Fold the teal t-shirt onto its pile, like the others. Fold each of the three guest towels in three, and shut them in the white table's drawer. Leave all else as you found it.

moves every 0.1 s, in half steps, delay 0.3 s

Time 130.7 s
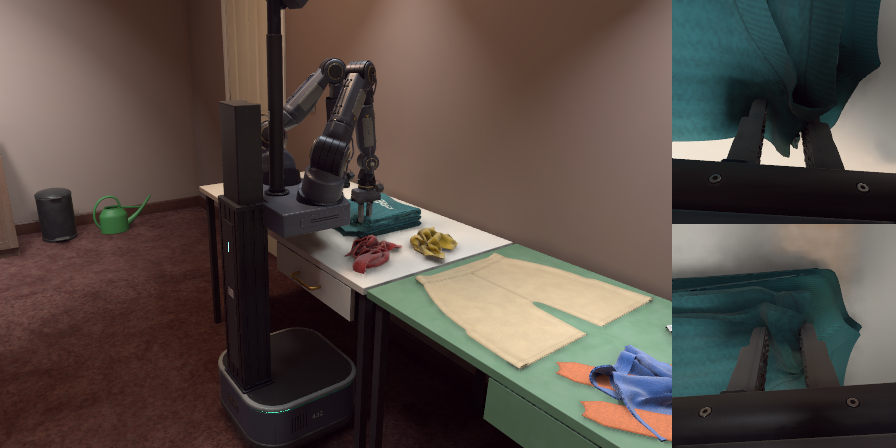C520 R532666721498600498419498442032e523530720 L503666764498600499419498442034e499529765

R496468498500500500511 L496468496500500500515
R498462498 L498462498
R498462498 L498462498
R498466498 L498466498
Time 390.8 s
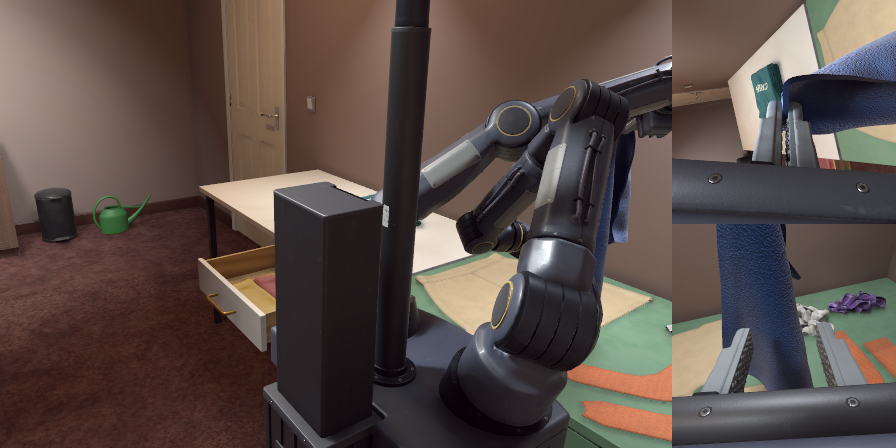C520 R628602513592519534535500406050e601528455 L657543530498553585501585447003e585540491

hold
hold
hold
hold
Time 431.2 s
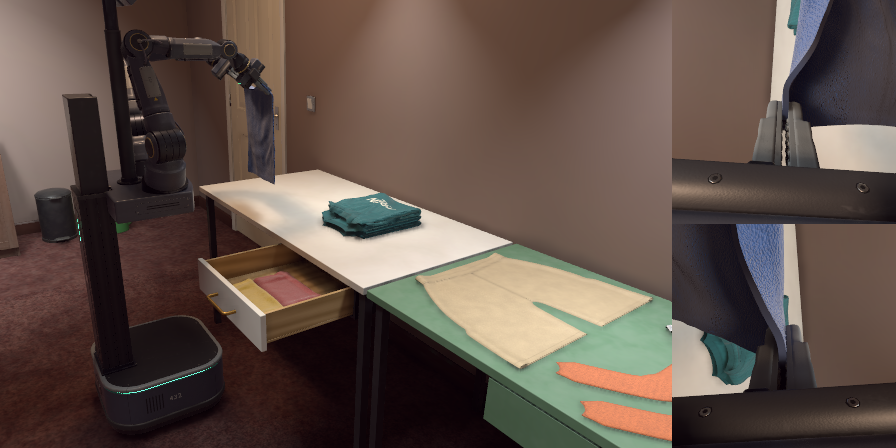C520 R435552773560569540558428538003e333510708 L402546822580559490442572461003e278521816

R465522467496500506500 L463522467496500506500
R467524467494500506500e482504474 L465524469496500506500
R467528467494500508500e482504474 L465526467496500508500
R465532465494500508500e476508486 L465532465494500508500
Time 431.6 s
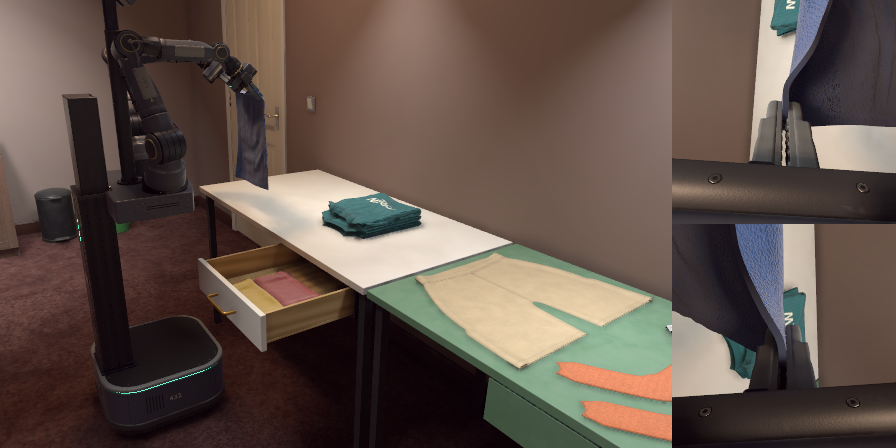C520 R428556767557572539560431540003e329511703 L395550816578561489440569459003e273523816

R465538465494500508500e474510488 L465538465494500510500
R465546465494500510500 L465546465494500510500
R467552465492500510500 L467550465494500510500
R473554468492500510500 L473554468492500510500e486506496
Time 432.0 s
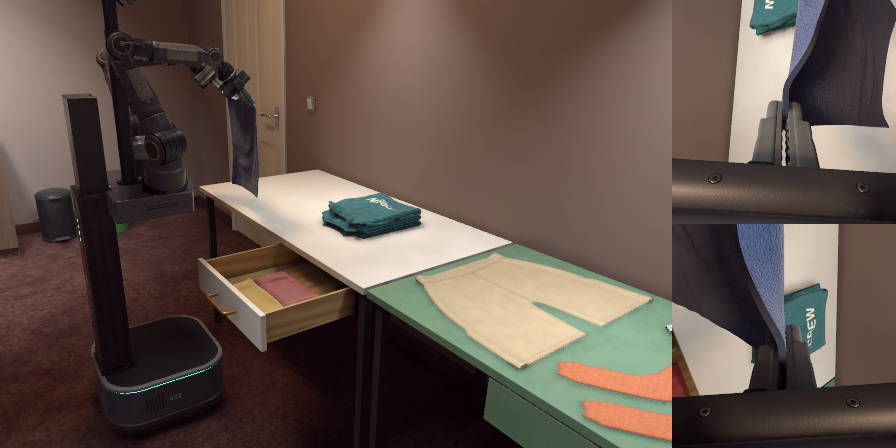C520 R421563760553577536563436543003e324512698 L388557809575565487437564457003e267527817

R482556476494500510500 L482556476494500510500
R492562484494500508500 L492562484494500508500
R498564490494500508500e524490512 L498564490494500508500
R502568494496500506500e528490517 L502566494496500506500
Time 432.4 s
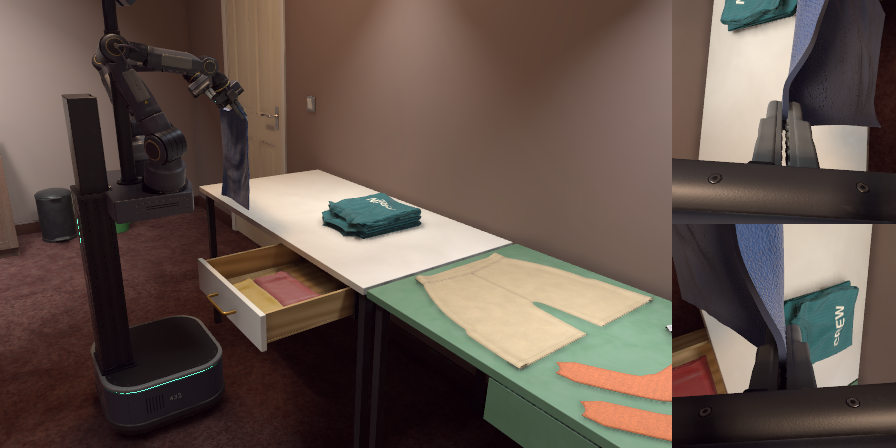C520 R414576753547582532568443546003e320513696 L381570802569570483432556454003e262529817

R504570496496500506500e528492527 L504568496498500506500
R502564498496500506500 L502564498496500506500
R504554500496500506500 L504556502496500506500
R518542510e539492537 L518542510
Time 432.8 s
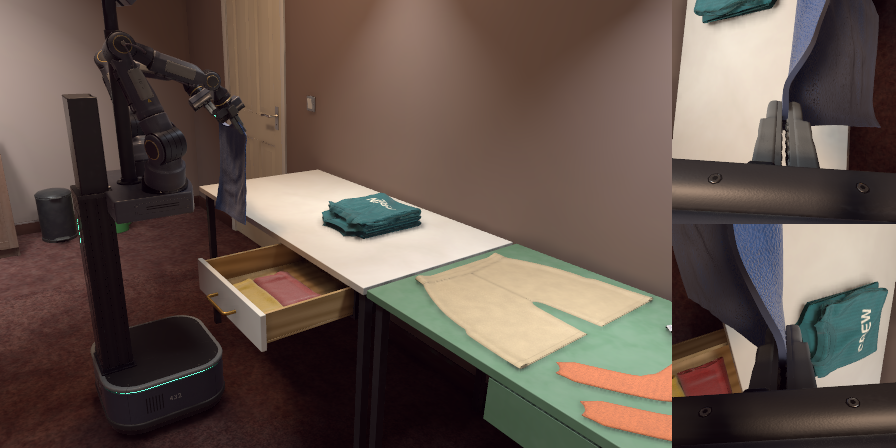C520 R414592752543586529571449548003e326512700 L381585801566573481429552452003e266527817

R534528519e541496551 L534528521
R549522529e543504565 L547520531
R553518535e543510571 L553518535
R536510523e529510547 L536512523
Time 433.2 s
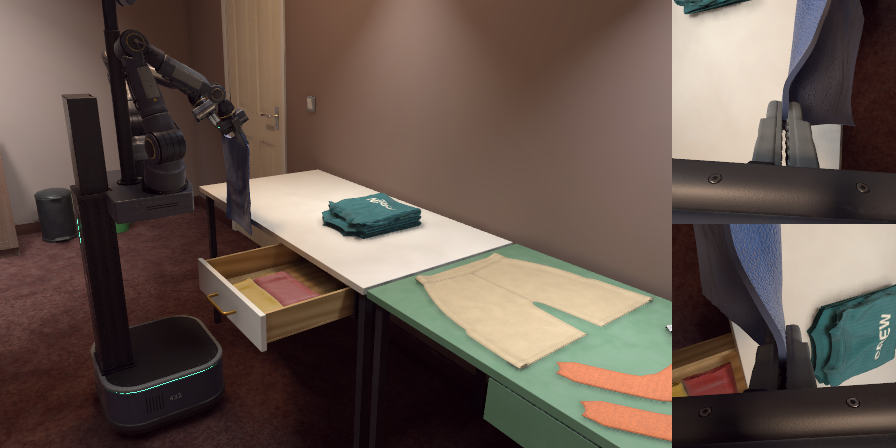C520 R417601754541587527572451549003e332510706 L384594803564574479428549451003e271525818

R512502508e510504518 L512504508
Re500500502
hold
hold
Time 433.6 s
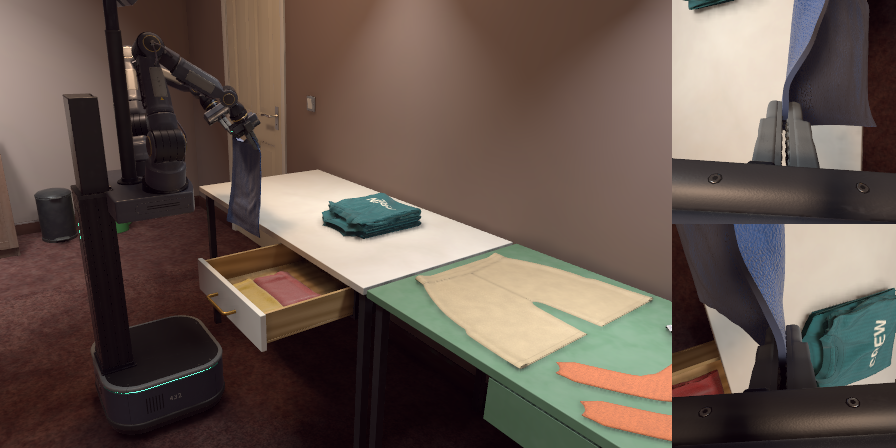C520 R426604760540587527572452549003e340512719 L393598809564574479428549451003e282525824

hold
L500498498
R500498498 L500498498
hold
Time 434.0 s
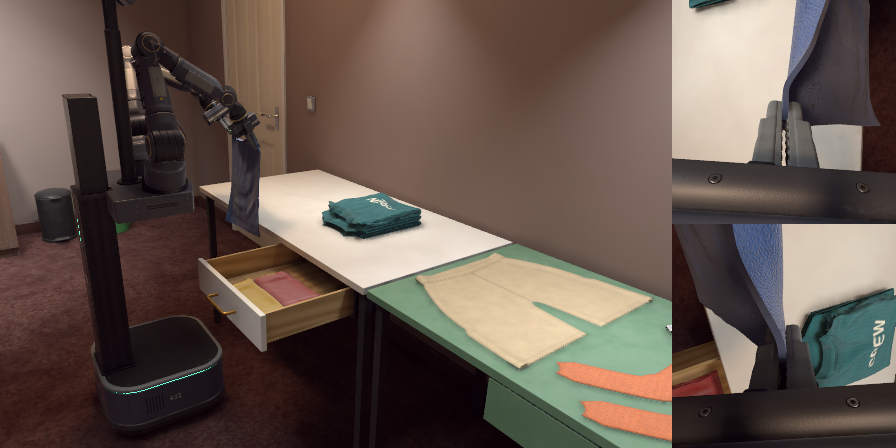C520 R426604760540587527572451549003e340512719 L392598809564574480428549451003e282525824

hold
hold
hold
R516514510 L518512510
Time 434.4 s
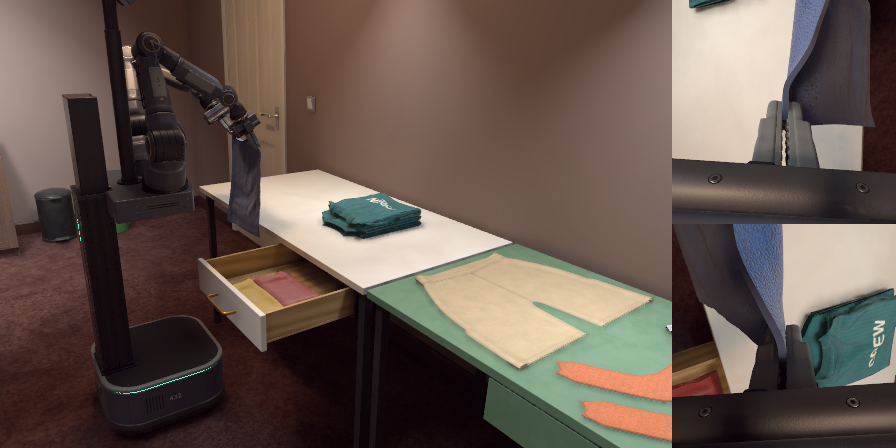C520 R426604760540587527572451549003e340512719 L393598809564574480428549451003e283525824

R534528523 L536528523
R544538527 L545538529
R540540525502500500500 L542542527
R538542523 L538544525502500498500
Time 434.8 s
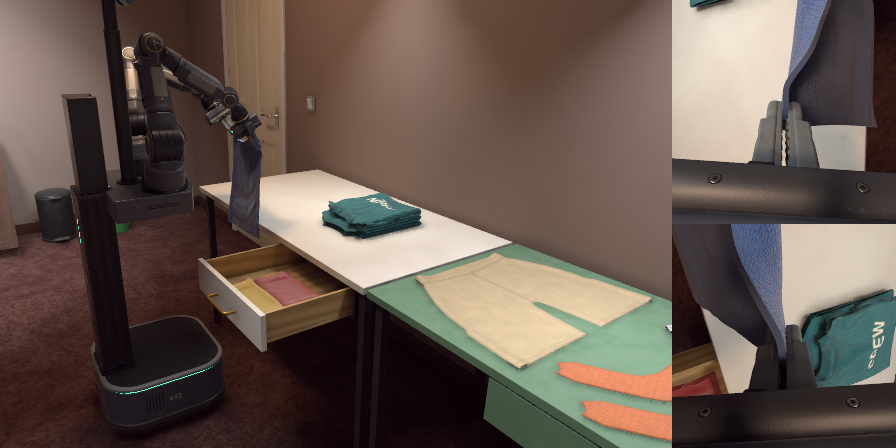C520 R429607763540587527572451549003e345513723 L396601812564574479428549451003e287527828

R536542521502500498500 L538544525
R536542523 L538542525
R534542523 L538542525
R534542521 L536542523
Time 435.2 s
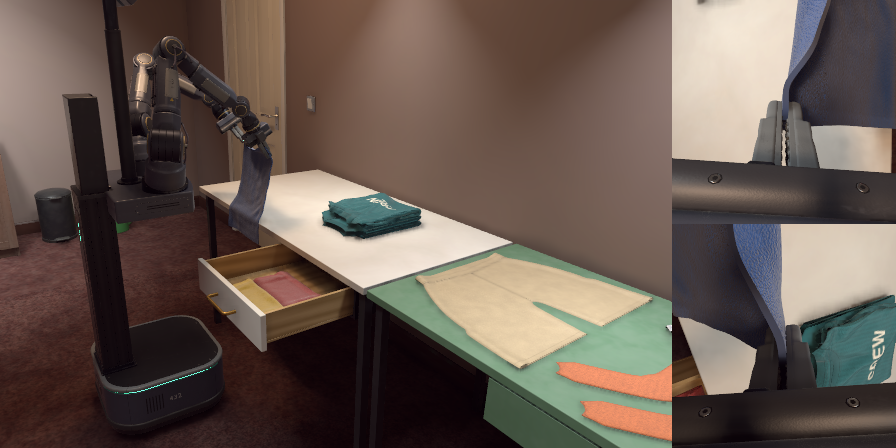C520 R438617769541587528572451549003e358515731 L406611818565573479428550451003e297534837

R534542521 L536542523
R532540519500498502500 L534542521500498502500
R532540519498500502500 L532542521
R530540519 L532540521500500502500
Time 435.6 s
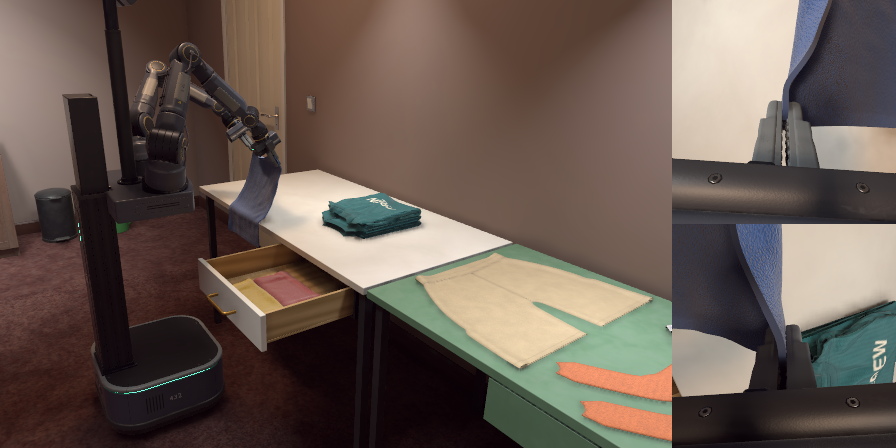C520 R446627774541587528572450548003e370521738 L415621824565574479428550451003e307542843

R530540519 L532540523
R530538519500500502500 L534540521
R530536517e540536519 L534540521498500502500
R530534519 L532536521
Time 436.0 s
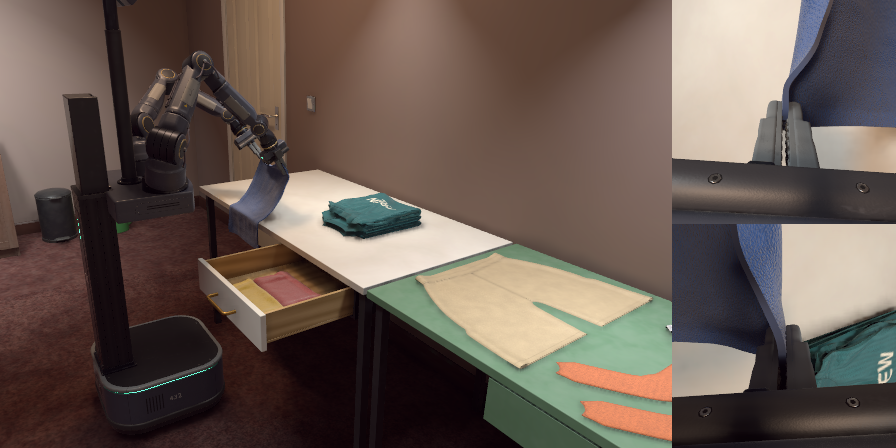C520 R453635779540588527573452549003e376527743 L421629829564574479427548451003e313549846

R532532519500500502500 L532532519
R530530517498500504500 L532532521500498502500
R530528517 L532532521498498504500
R530528519498500504500 L532530521498500504500
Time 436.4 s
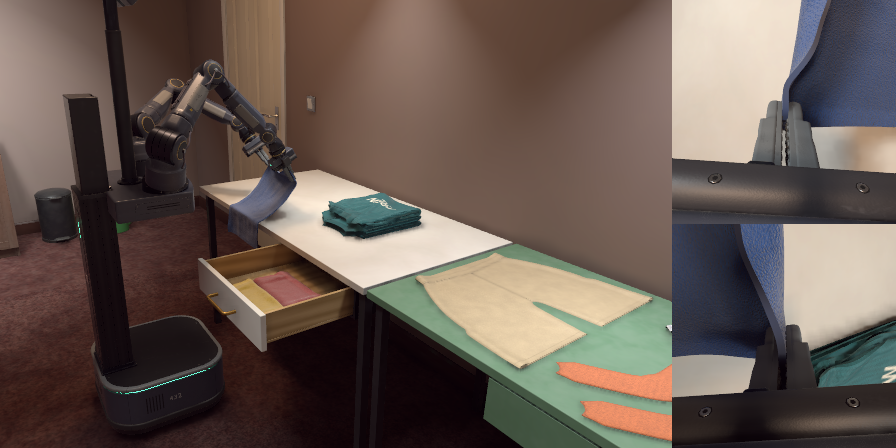C520 R460643784539588526573453549003e384534748 L429638834563575478427547451003e320559850

R528528519496500504500 L532528521498500504500
R528526517496500504500 L532526521498500504500
R528524517498498504500 L532524519498500504500
R530522515498498504500 L530524519498498504500
